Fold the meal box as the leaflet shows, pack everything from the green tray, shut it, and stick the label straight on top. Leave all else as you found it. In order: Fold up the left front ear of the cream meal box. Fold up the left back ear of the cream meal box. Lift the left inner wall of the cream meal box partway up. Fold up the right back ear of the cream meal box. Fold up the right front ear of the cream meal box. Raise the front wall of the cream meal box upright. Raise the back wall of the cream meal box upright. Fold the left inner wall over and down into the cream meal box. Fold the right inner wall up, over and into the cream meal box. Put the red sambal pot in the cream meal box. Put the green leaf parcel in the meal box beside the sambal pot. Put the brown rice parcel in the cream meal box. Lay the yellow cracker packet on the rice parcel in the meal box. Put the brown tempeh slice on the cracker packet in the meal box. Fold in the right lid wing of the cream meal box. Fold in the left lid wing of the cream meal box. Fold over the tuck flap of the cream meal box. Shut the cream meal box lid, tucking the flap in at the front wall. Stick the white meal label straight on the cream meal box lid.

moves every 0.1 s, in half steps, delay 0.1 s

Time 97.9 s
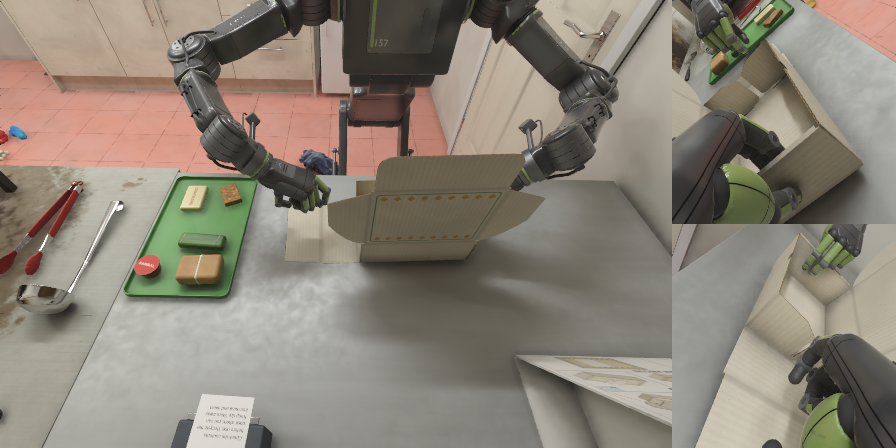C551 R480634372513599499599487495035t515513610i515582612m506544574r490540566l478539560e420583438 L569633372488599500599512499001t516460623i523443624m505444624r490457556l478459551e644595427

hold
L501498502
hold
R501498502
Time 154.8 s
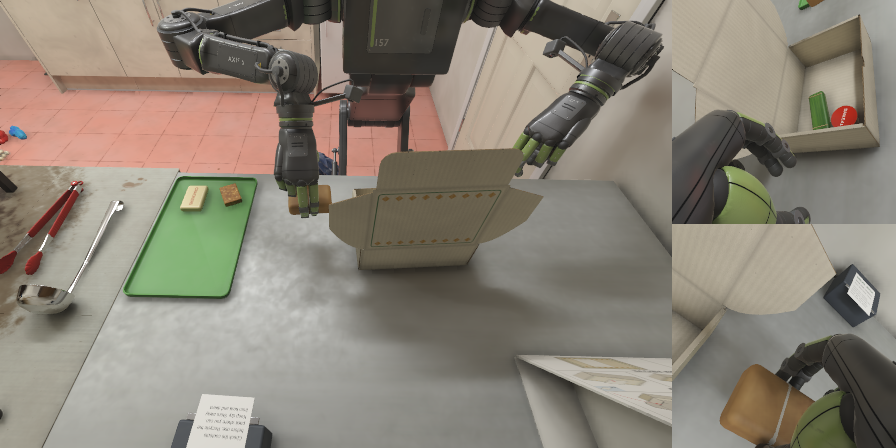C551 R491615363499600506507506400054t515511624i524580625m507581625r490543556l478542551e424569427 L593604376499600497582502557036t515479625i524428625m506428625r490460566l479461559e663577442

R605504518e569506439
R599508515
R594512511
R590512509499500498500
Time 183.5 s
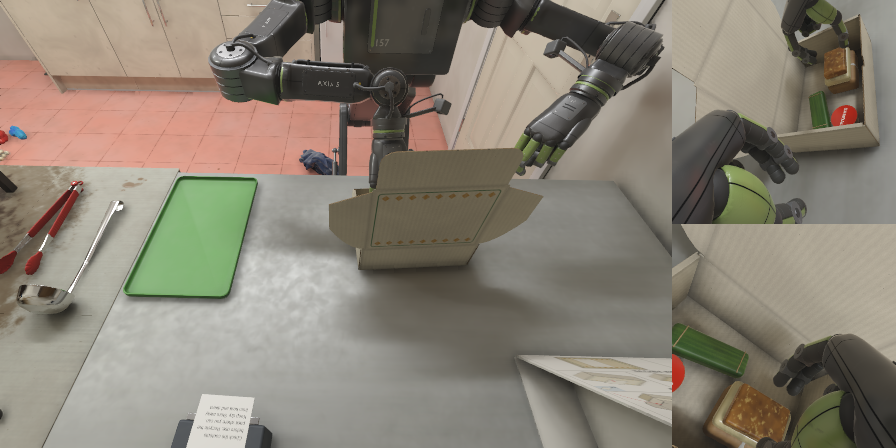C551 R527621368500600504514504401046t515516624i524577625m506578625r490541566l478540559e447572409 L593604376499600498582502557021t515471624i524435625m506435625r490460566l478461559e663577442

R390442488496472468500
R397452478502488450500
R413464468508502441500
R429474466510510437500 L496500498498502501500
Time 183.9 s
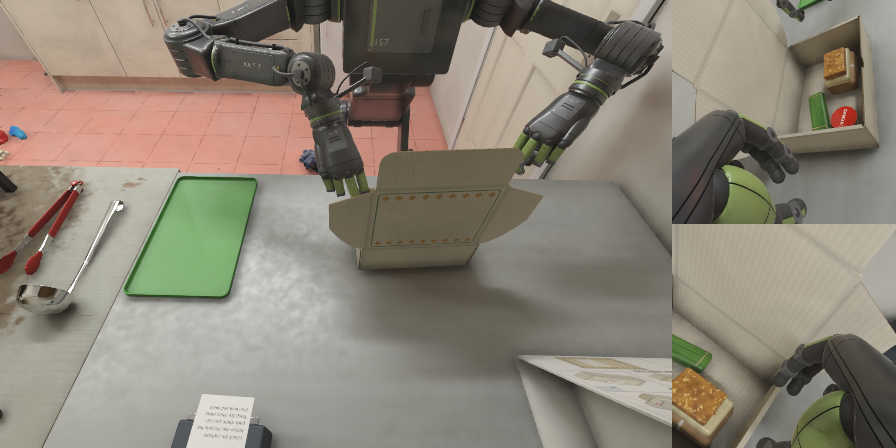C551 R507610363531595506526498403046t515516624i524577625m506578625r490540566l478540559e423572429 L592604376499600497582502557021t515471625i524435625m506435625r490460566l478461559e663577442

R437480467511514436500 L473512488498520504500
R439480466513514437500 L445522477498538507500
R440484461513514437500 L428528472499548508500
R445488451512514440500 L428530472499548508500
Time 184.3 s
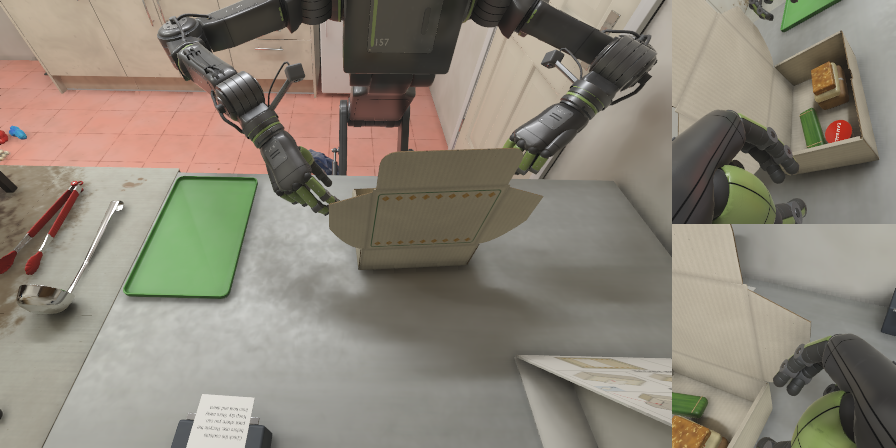C551 R495605355571570509515497401046t515516624i524577625m506578625r490540566l478540559e416577440 L582608371494600497593507536021t515471625i524435625m506435625r490460566l478461559e656582433

R462496424511512451500 L434534470499544508500
R484504397506508465500e556544435 L446540469498538507500
R505514385503504480500 L467548467496526505500
R518516388 L488552471498512504500
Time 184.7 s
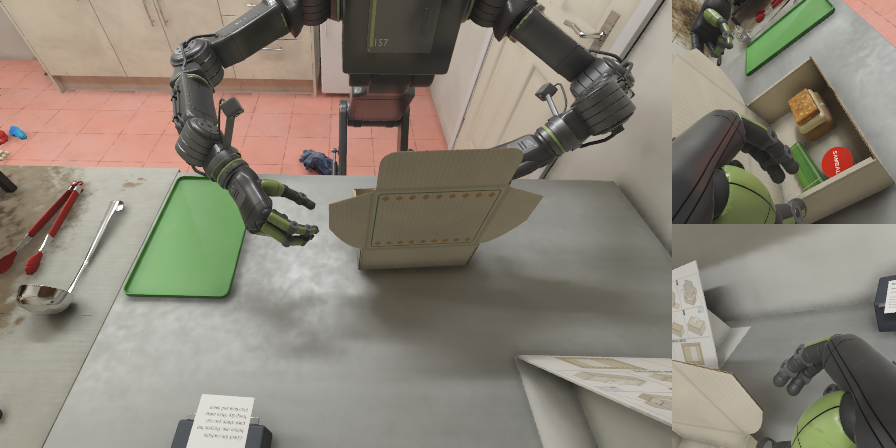C551 R490605338588548507508500400046t515516624i524577625m506578625r490540566l478540559e422584434 L571616365489599499599511510021t515471625i524435625m506435625r490460566l478461559e645587424

R521508426 L499538483
R514500472
hold
L501496504
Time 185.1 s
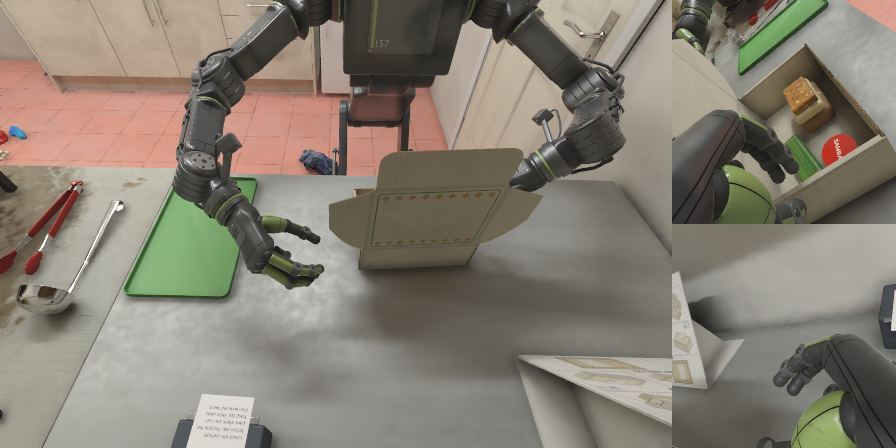C551 R493608324588547507508500400046t515516624i524577625m506578625r490540566l478540559e436587421 L570623362487599499599513507021t515471625i524435625m506435625r490460566l478461559e641591422

Rt500497500i500503500m500502500
Rt500494500i500506500m500505500 L498510497
Ri500505500 L492522493
L492532496
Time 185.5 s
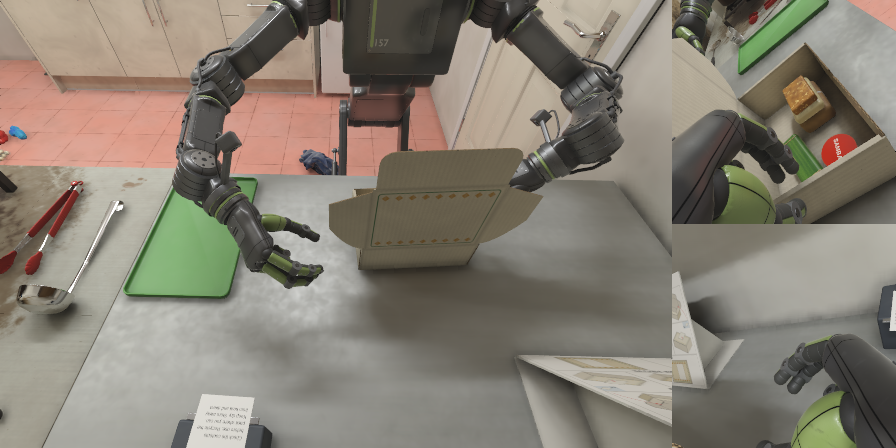C551 R493608324588547507508500400055t515512624i524582625m506582625r490540566l478540559e436587421 L569625361488599499599512508021t515471625i524435625m506435625r490460566l478461559e640592422

L496534498
L498536501
L500534500
L501524502
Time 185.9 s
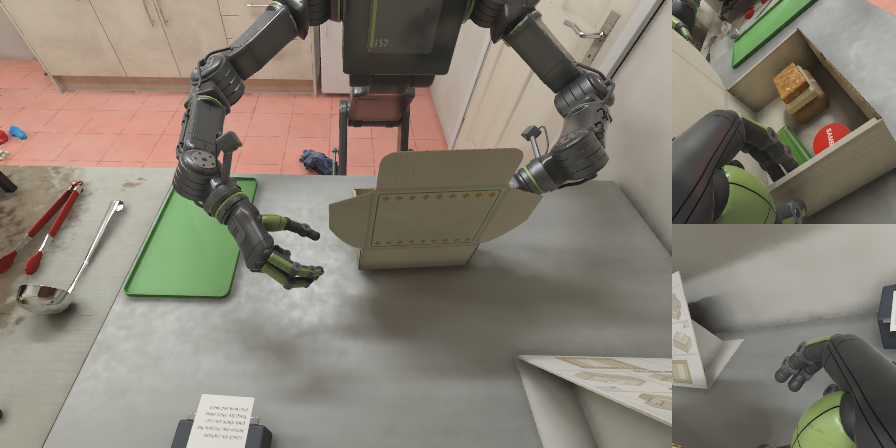C551 R493608325588547507508500400057t514511624i524583625m506583625r490540566l478540559e436586421 L569633361488599499599512508021t515471625i524435625m506435625r490460566l478461559e639595423

L501510502
hold
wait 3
Lt500494500i500505500m500505500
hold
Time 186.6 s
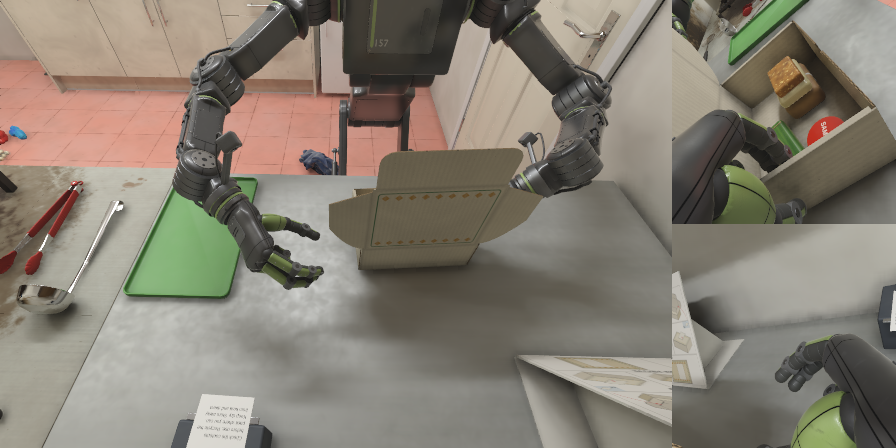C551 R493608325588547507508500400057t514511624i524583625m506583625r490540566l478540559e436586421 L569635361488599499599512508019t515470625i524436625m506436625r490460566l478461559e639596423

Lt500494500i500505500m500505500
Lt500495500i500505500m500505500
Lt500495500i500505500m500505500
Lt500495500i500506500m500505500
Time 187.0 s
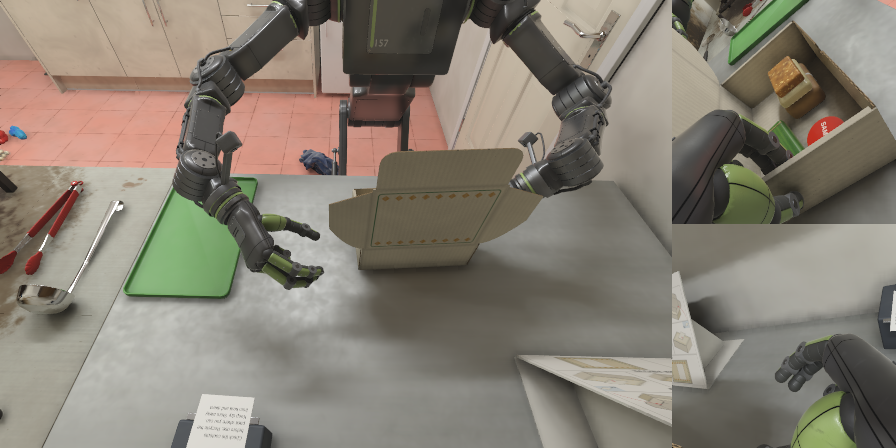C551 R493608325588547507508500400057t514511624i524583625m506583625r490540566l478540559e436586421 L569635361488599499599512508005t515463625i524443626m506443626r490460566l478461559e639596423

Lt500500499i500506500m500501500
L500504503t501491497i499504498m500504498
L500510503t502479492i498509496m499509495r500500498l501499498
L501512502t504468485i497513493m499513492r500500497
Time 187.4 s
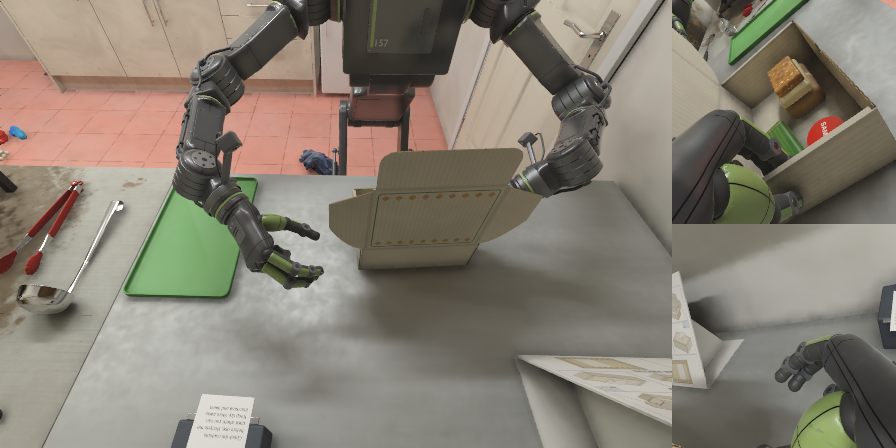C551 R493607325588547507508500400057t514511624i524583625m506583625r490540566l478540559e436586421 L569635361488599498599513508002t515462624i524445625m506445625r490460565l479461559e638596423

L501514502m499513493l501499497
L500516503i496514493r500500497
L500518503r500500497l500500498
Ll500500498
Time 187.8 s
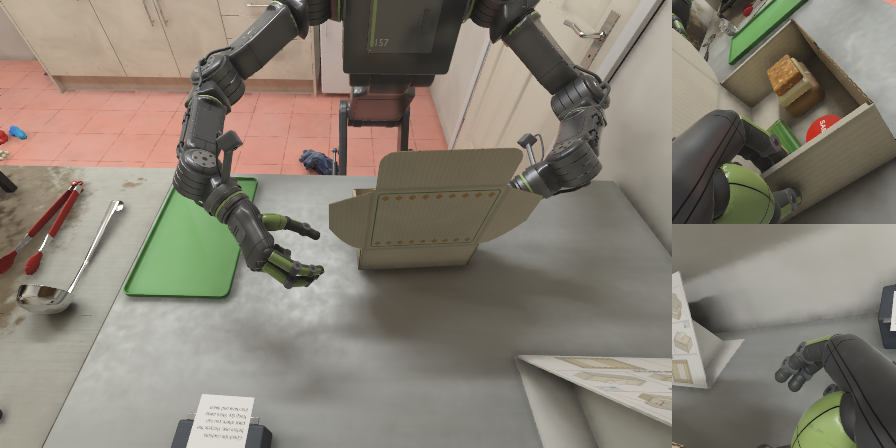C551 R493607325588547507508500400057t514511624i524583625m506583625r490540566l478540559e436587421 L569636361487599498599513508000t515460624i524445625m506445625r490460562l479460556e638596423

L501520502r500500497l500500498
hold
L498522501r500499497l500499498
hold
hold
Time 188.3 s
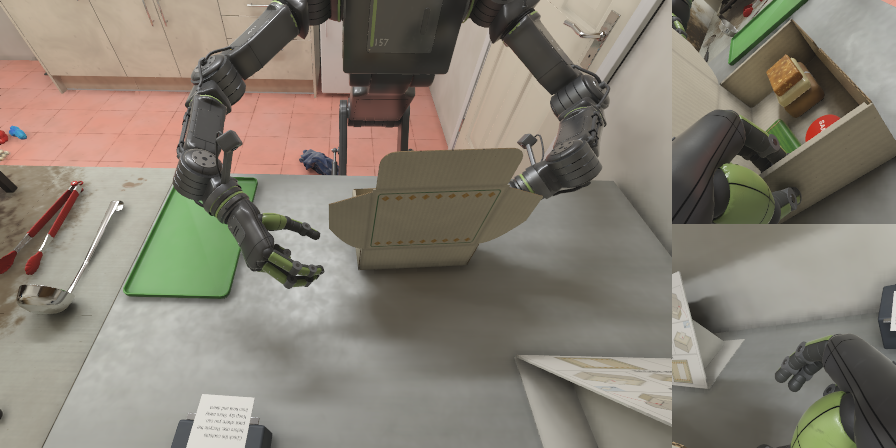C551 R493607325588547507508500400057t514511624i524583625m506583625r490540566l478540559e436587420 L569636361487599498599513508000t515460624i523445625m505445624r490459558l479459553e638597423

Lr499499499l500499498
hold
hold
Lr500499499
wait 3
R522502506
R543506513
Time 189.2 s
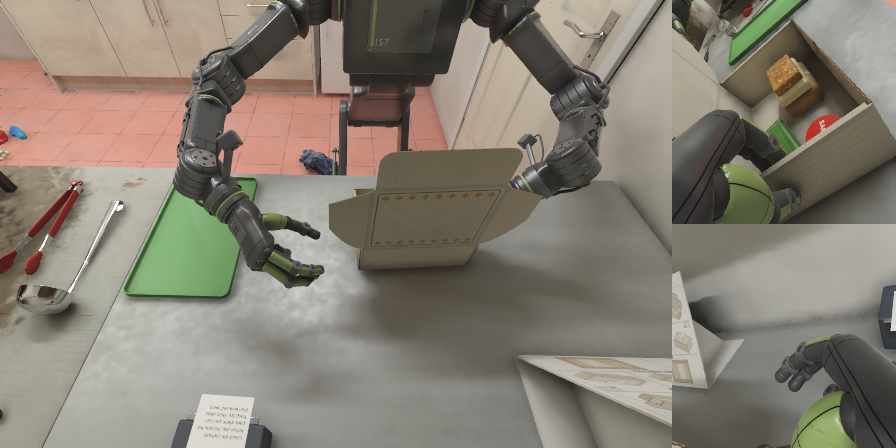C551 R493607325588547507508500400057t514511624i524583625m506583625r490540566l478540559e436587420 L569636361487599498599513508000t515460624i523445625m505445624r490458556l478458551e638597423

R543506523
R530504533
R514502542e468496527 L498520501
R506504548e464494532
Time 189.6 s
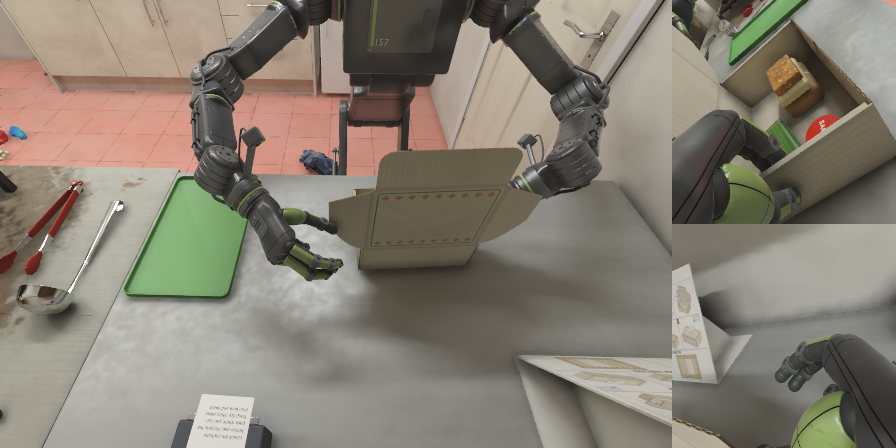C551 R501608330588547506507500400057t514511624i524583625m506583625r490540566l478540559e434588423 L569636361487599498599513507000t515460624i523445625m505445624r490458556l478458551e638597423

R508502550t501500500e467496533
R515502546e473498528
R524500542e479494521
R532498538e484488512
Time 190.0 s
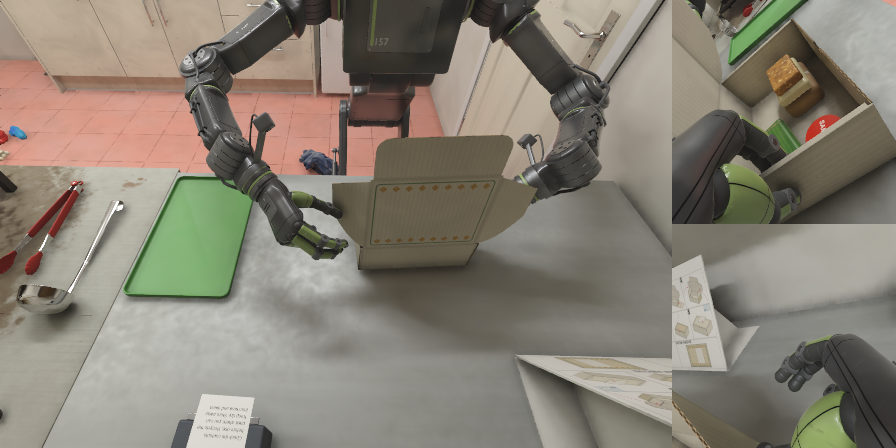C551 R503609341588547506507500400055t514513624i524583625m506583625r490540566l478540559e426586431 L569636361487599498599513507000t515460624i523445625m505445624r490458556l478458551e638597423

R540498530t501497500
R544500522t501496500
R550498512
R548498506t502497500
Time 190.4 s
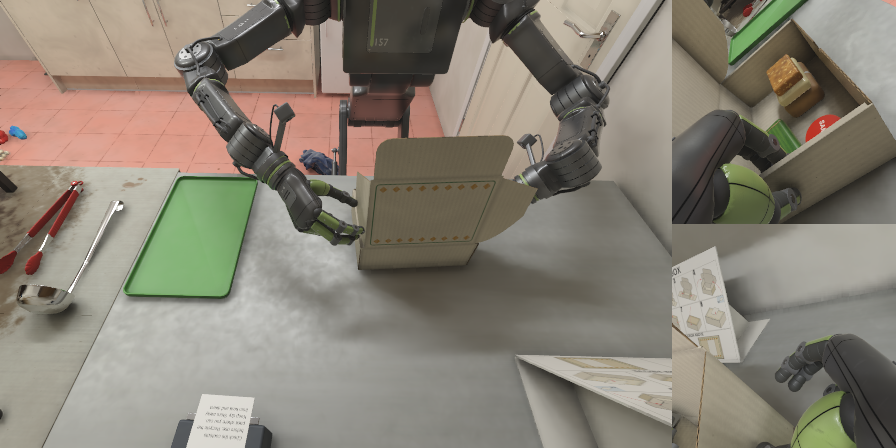C551 R512609347588547506507500400056t515511624i524583625m506583625r490540566l478540559e425584430 L569636361487599498599513507000t515460624i523445625m505445624r490458556l478458551e638597423

R530498503
R510500500
hold
hold
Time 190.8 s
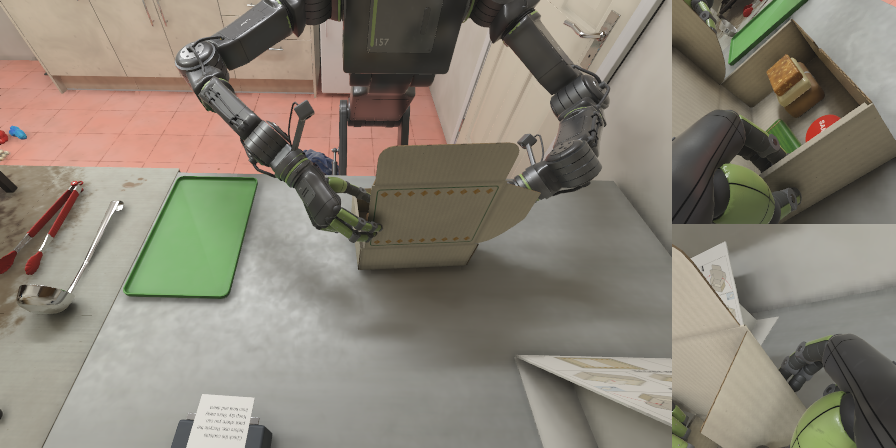C551 R517609347588547507507500400058t516509624i524583625m506583625r490540566l478540559e426583429 L569636361487599498599513508000t515460624i523445625m505445624r490458556l478458551e638597423

hold
Rt500500501
R500500497t500501500
R499500496t500501500
hold
Rt499502500
hold
